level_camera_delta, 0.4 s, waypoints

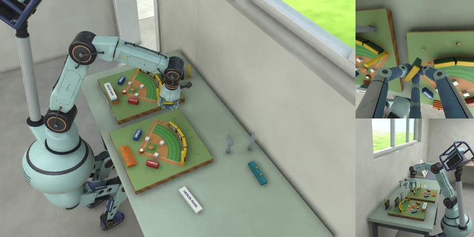R -54 1039 1031, -13 98 16, -10 15 -98, 8, tips 0 -17 147, 6 6 145, -7 6 144. Base. Camera 1154, -1 74 68, 100 1 0

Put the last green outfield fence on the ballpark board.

R479509463496548515492t500509496i494494496m504495497 B499499500
